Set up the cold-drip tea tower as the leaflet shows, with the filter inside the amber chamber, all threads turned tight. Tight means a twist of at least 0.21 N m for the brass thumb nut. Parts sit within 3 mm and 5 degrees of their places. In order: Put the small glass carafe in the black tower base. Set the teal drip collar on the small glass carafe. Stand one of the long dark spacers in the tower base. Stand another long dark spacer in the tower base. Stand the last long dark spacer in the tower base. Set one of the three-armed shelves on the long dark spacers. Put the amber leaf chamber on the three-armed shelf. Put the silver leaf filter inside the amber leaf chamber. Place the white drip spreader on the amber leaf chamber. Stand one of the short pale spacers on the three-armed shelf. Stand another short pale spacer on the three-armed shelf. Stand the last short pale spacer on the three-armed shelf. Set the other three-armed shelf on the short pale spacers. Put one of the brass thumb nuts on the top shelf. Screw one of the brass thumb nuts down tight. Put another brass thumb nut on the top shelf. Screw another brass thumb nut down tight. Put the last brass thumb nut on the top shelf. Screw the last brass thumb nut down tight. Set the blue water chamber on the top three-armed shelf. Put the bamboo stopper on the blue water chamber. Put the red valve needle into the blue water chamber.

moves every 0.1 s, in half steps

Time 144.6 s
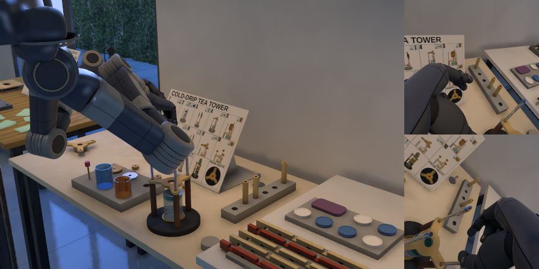C520 R471621574515598486577497564013t515527624i516567625m506543574r490540566l479539559e479601502 L457612619543564437418500443096t515511623i523398625m506401626r490460566l478461559e384627584

Lm500491500
Lm500494500
hold
hold
R510494473507498505500 L475498507507506505500t500494502i501500500m500502500
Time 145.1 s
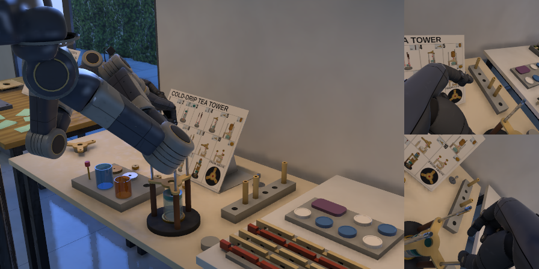C520 R471621574515598486577497564013t515527624i516567625m506543574r490540566l479539559e479601502 L457612619543564437418500443096t515512623i523398626m506394626r490460566l478461559e384627584

R522492442513496509500 L452498515516514509500t500490502i501508500m500511500
R527490424517494514500e472538381 L445498515519518511500i500509500m500512500
R532490414517494517500 L449502510519518511500t500490500i500508499m500511500e457484543
R534490411519494518500 L456512503520520510500t500497500i500501499m500504500
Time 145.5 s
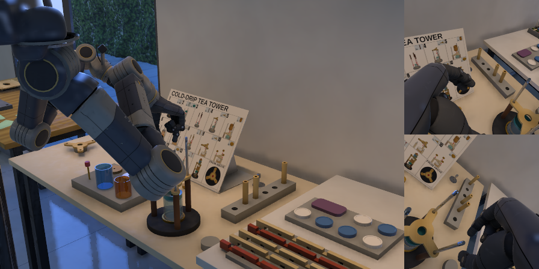C520 R476619560506600498575497567013t515527624i516567625m506543574r490540566l479539559e474608478 L446613623530575441411499454080t515502625i524408626m506405626r490460566l478461559e368624596

R534492414520494520500 L465524497519520508500t500497500i500501500m500503500
R534492414519494521500 L471532492520518510500m500501500e481496492
R534492411521494522500 L477538488523520509500t500494500i500504500m500503499r500500499l501500499e475494487
R536492408524492525500 L482544484524522507500t499500500i500499500m500501500r500499500l501500500e481496479
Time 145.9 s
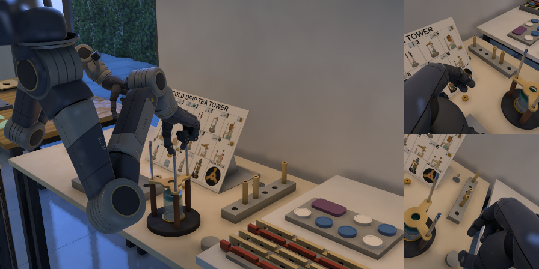C520 R483618542490599513571498570013t515527624i516567625m506543574r490540566l479539559e454614455 L440620622517585451406500467075t515498625i524409626m506408625r490460566l478461559e364623595

R537492406523492526500 L488546479525522506500t500496500i500502500m500503500r500500499e486498471
R539492405522492528500 L492546477527522507500t500501500i500499500m500499501r500500501l500500501e478494472
R539492405524490529500 L492546477528522505500m500499500
R537492406524490529500 L492548477527522504500
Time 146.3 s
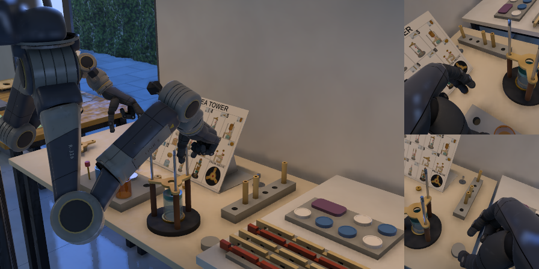C520 R491616522469590529567499574013t515527624i516567625m506543574r490540566l479539559e441613446 L437631618505594467401500484073t515497625i524410626m506409626r490460566l479461559e358621589

R536492405524490529500 L490550476528522503500i500499500
R538492402522490528500 L490550476528524503500
R539492400522490528500e526466467 L489550475527524500500
R538492402520490527500e533460467 L490554473527522497500
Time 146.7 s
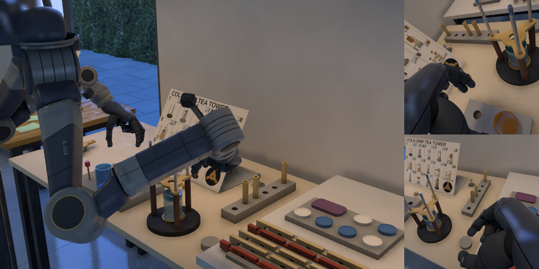C520 R499614501448575541561500579013t515527624i516567625m506543574r490540566l479539559e444608440 L435642613499599487400500501074t515497625i524409626m506408625r490460566l479461560e345614588

R534494411514492522500 L489558475527522497500
R527496431510496517500 L487562476527522497500
R512498462506498509500 L488562479520518497500
R501498488 L492554484514512498500
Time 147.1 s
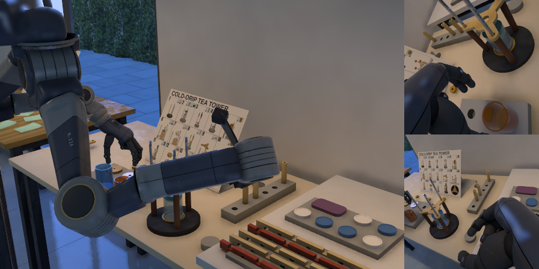C520 R505612486438564545558500581013t515527624i516567625m506543574r490540566l479539559e450602436 L433656609500600505401500517074t515497625i524409626m506408625r490460566l479461560e336605587

L493532493507506497500
L496510499
hold
hold
hold
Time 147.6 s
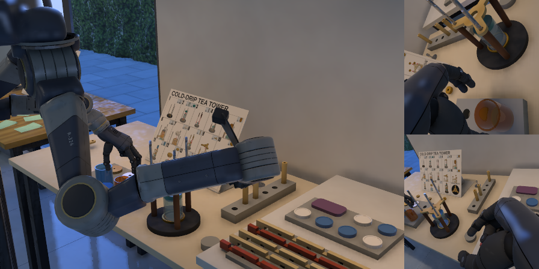C520 R505612486438564545558500581013t515527624i516567625m506543574r490540566l479539559e450601436 L433660608502600508402500520074t515497625i524409626m506408625r490460566l479461560e334604587

hold
R498500503 L499500502
hold
hold
L500500500
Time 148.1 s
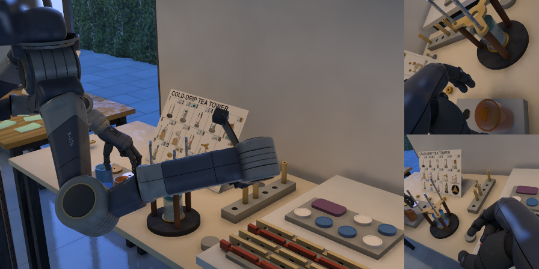C520 R505612486438564545558500581013t515527624i516567625m506543574r490540566l479539559e450602436 L433660608502600508402500520074t515497625i524409626m506408625r490460566l479461560e334604587

hold
L497504500
L495518504
L495536507
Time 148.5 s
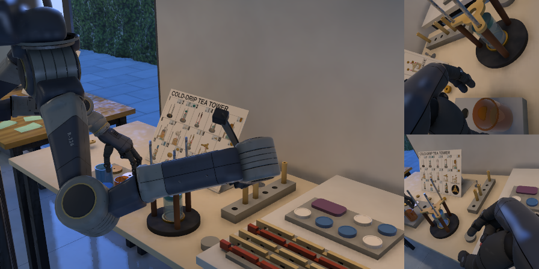C520 R505612486438564545558500581013t515527624i516567625m506543574r490540566l479539559e450602436 L433663608502600508402500520074t515497625i524409626m506408625r490460566l479461560e335604587

L497542505
L499540502
L498532499
L497524500
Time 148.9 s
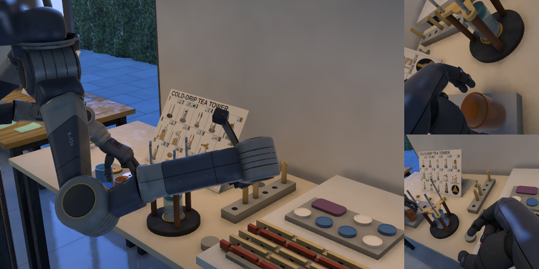C520 R505612486438564545558500581013t515527624i516567625m506543574r490540566l479539559e450602436 L433671609502600508402500520074t515497625i524409626m506408625r490460566l479461560e335605588

L497512500
hold
L499500502
hold
Lt500498500i500503500m500504500
L497500500t500491500i500511500m500512500
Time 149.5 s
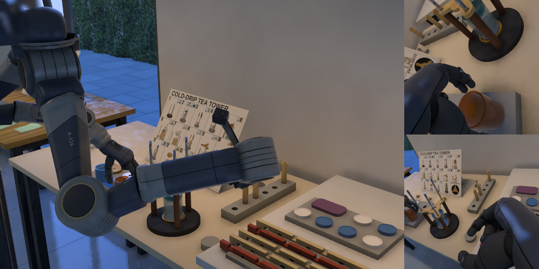C520 R505612486438564545558500581013t515527624i516567625m506543574r490540566l479539559e450602436 L433672609502600508402500520071t515497625i524410626m506410625r490460566l479461560e336606588

Lt500491500m500512500
Lt500491500i500511500m500512500
Lt500491500i500511500m500511500
Lt500491500i500505500m500505500
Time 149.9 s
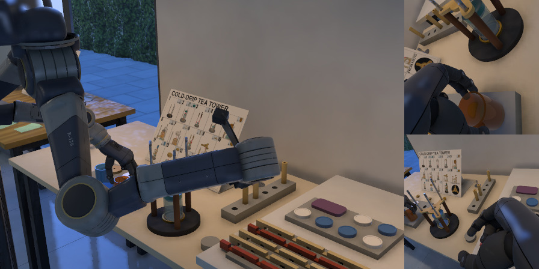C520 R505612486438564545558500581013t515527624i516567625m506543574r490540566l479539559e450602436 L433672609502600508402500520049t515488625i524424626m506424626r490460566l479461560e336606588

Lt500503500m500499500
Lt500496499i500502499m500502499r500500499
Lt500491498i499505499m500506498r500500497l500500498
Lt501485498i499507499m500508498l501500497
Lr500500497
Lt501485498i499509499m500509498r500500497l501499497
Lr500500497
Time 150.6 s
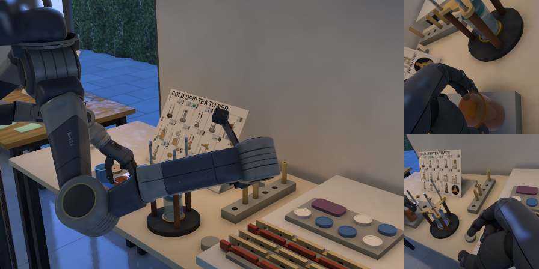C520 R505612486438564545558500581013t515527624i516567625m506543574r490540566l479539559e450602436 L433672609502600508402500520047t515487624i524425626m506425625r490460562l479460556e336605588

Lr500500497l500500498
Lr500500497l500500498
L497496500
L497476500r500499497l500499498
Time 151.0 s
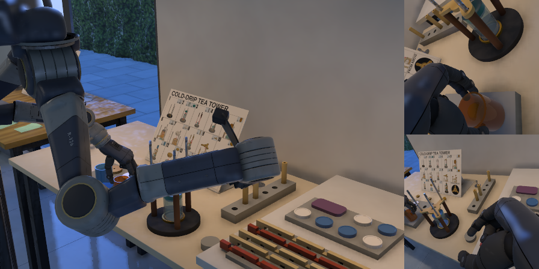C520 R505612486438564545558500581013t515527624i516567625m506543574r490540566l479539559e450602436 L433671609502600508402500520047t515487624i524426626m506425625r490460559l479460553e336605588

L497454500
L497440500
L498436499r499499499l500499499
L498458499
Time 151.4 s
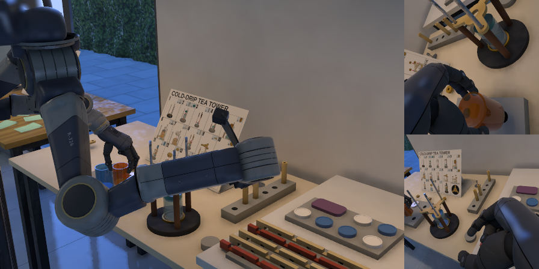C520 R505612486438564545558500581013t515527624i516567625m506543574r490540566l479539559e450602436 L433659608502600508402500520047t515487624i524426626m506425625r490459557l478459552e334604587

hold
Lr500499499l500499499
hold
B501501500
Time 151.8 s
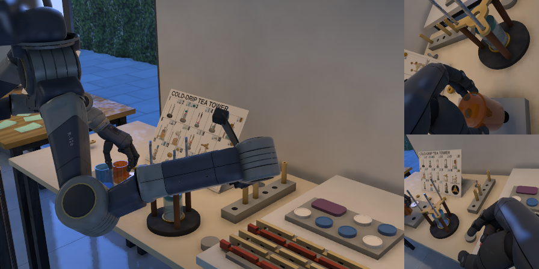C520 R505612486438564545558500581013t515527624i516567625m506543574r490540566l479539559e450602436 L433659609502600508402500520047t515487624i524426626m506425625r490458556l478458551e334604587

L497498500 B505505500
B514513500
L499500504500500500500 B524523500
B532532501
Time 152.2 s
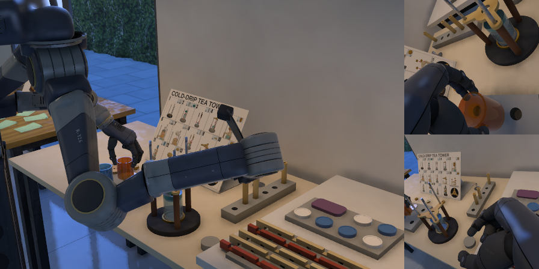C520 R509612494438564545558499581013t515527624i516567625m506543574r490540566l479539559e453602443 L437658617502600509402500520047t515487624i524426626m506425625r490458556l478458551e338604594

L505504511 B538538501
R501500508 B542541501
B543542500
B542541500
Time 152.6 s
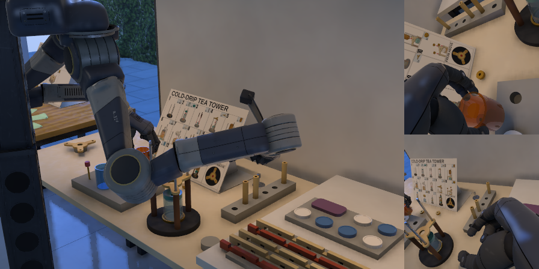C520 R521612519437564544558500581013t515527624i516567625m506543574r490540566l479539559e464602466 L449659641502600508402500519047t515487624i524426626m506425625r490458556l478458551e348604616

B538538500
B532532501
B524524501
B515515500
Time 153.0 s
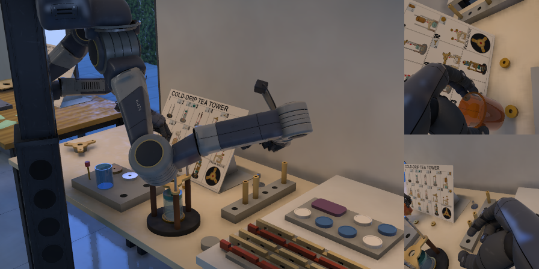C520 R529612537437564544558501582013t515527624i516567625m506543574r490540566l479539559e473602484 L456659658502600508402500519047t515487624i524426626m506425625r490458556l478458551e357604634

B506506500
L496496492503500500500
hold
hold
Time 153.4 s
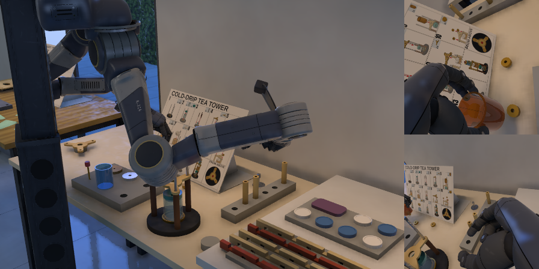C520 R528612536438564544558500582013t515527624i516567625m506543574r490540566l479539559e474602486 L456658658502600509402500519047t515487624i524426626m506425625r490458556l478458551e358604636

hold
hold
hold
hold
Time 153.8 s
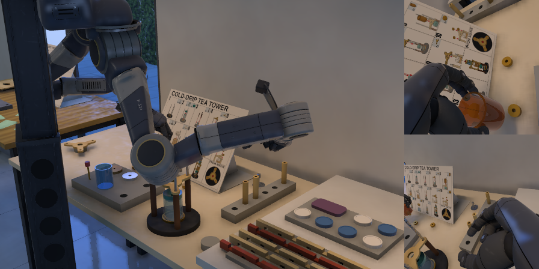C520 R529612537437564544558500582013t515527624i516567625m506543574r490540566l479539559e474602486 L457659659502600509402500519047t515487624i524426626m506425625r490458556l478458551e358604636

hold
L500474490500510500500
L502450480500522500500
L506448460500532500500
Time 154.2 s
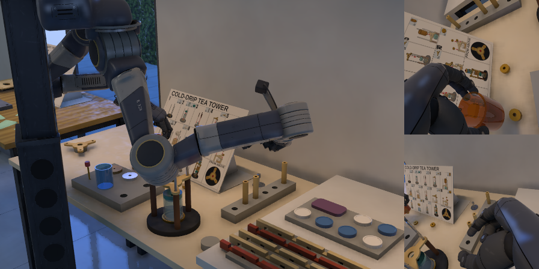C520 R529612536437564544558500582013t515527624i516567625m506543574r490540566l479539559e474602486 L457652655503600509405500530047t515487624i524426626m506425625r490458556l478458551e358604638

L509458445500536500500
L513468438500536500500
L512478435500536500500
L511482437498536499500
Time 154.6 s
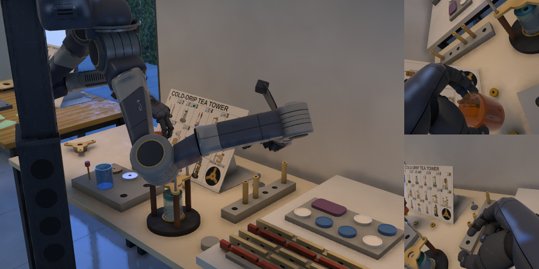C520 R529612536437564544558500582013t515527624i516567625m506543574r490540566l479539559e474602486 L460646641505600508416500555047t515487624i524426626m506425625r490458556l478458551e362607646

L511484439498536499500
L511486439499538502500
L510486441499538502500
L509486443500536500500
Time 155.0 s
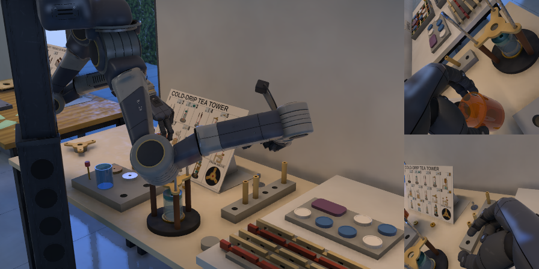C520 R529612536437564544558500582013t515527624i516567625m506543574r490540566l479539559e474602486 L463643628507600506435499576047t515487624i524426626m506425625r490458556l478458551e371613651

L511486444500536500500
L511486444498536499500
L511486444498536499500
L509484443499536502500
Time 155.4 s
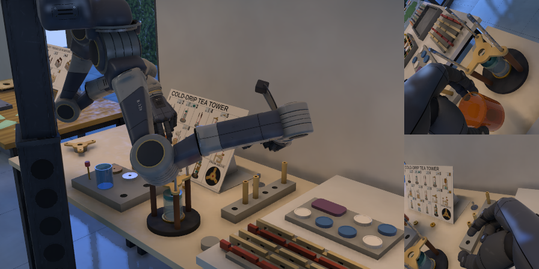C520 R529612536437564544558500582013t515527624i516567625m506543574r490540566l479539559e474602486 L466640615508600504459500591047t515487624i524426626m506425625r490458556l478458551e384620651

L509484443499538502500
L512484442500538500500
L512486442500536500500
L511484439498536499500
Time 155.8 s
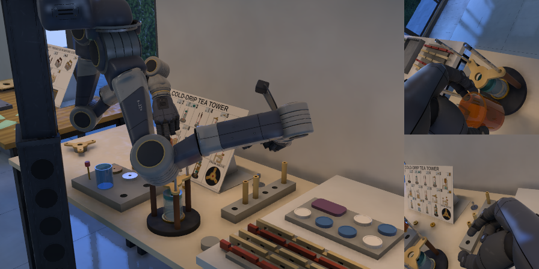C520 R529612536437564544558500582013t515527624i516567625m506543574r490540566l479539559e474602486 L469637602509600502486499599047t515487624i524426626m506425625r490458556l478458551e400626643

L510484438498536499500
L511484437500536500500
L512484432500536500500
L513486430500534500500
